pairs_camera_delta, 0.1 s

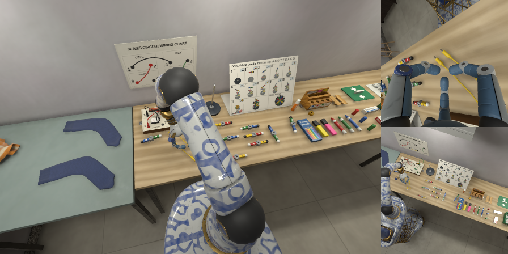R -11 94 847, 40 79 46, -62 -14 77, 20, tips 0 -18 133, 16 9 133, -15 9 132. Base. Head -14 53. Camera 812, 0 -60 -80

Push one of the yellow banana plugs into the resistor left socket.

position x=+4 y=+22 z=+21 rotation rx=-1.4 ry=+1.0 rz=-0.8 grip=+1 index index_x=+1 index_y=+0 index_z=+0 middle middle_x=+0 middle_y=+0 middle_z=+0 | base forward=+0 left=+0 turn_left=+0.0 | head pan=-0.1 tilt=-0.2
